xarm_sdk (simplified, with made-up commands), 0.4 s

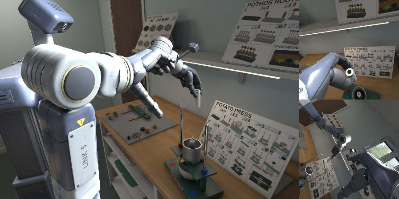R 321 -361 539, 67 23 -71, 36 73 58, 96, tips 15 -12 123, 21 106 124, 4 106 125, -13 107 122, -28 104 102. L 561 -112 414, 28 -28 -92, -74 -67 -2, 18, tips 15 -30 124, 23 -62 125, 6 -63 126, -10 -43 56, -22 -41 51. Base. Camera 192 -739 675, 25 90 -37, 96 -28 -6
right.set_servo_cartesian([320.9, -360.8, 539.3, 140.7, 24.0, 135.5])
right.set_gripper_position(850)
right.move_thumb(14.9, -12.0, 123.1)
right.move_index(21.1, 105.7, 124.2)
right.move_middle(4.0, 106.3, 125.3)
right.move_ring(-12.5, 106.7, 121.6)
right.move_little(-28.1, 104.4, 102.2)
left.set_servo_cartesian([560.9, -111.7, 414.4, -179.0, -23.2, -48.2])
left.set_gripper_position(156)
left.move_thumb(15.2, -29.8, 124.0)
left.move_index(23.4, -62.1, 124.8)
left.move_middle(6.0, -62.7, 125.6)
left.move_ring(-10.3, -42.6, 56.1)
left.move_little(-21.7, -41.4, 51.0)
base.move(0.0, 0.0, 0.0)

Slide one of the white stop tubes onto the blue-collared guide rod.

right.set_servo_cartesian([320.7, -360.7, 538.8, 140.7, 24.1, 135.5])
left.set_servo_cartesian([546.3, -202.6, 422.5, -178.9, -23.4, -49.0])
left.set_gripper_position(23)
left.move_thumb(15.9, -39.4, 120.8)
left.move_index(23.3, -58.3, 123.7)
left.move_middle(6.5, -55.8, 122.7)
left.move_ring(-10.6, -42.0, 56.5)
left.move_little(-21.0, -40.6, 51.9)
base.move(-0.1, 0.0, 0.0)
